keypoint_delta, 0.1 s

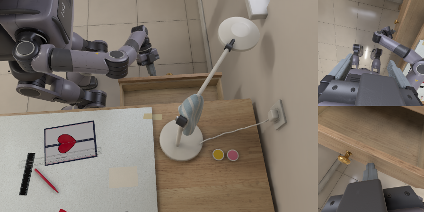R -37 1141 621, 28 70 -66, -80 -22 -56, 0. L -120 722 795, 0 100 0, 6 0 -100, 94. Camera 1186, -1 92 38, 100 1 0

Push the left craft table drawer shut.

R508506453496490487488486484
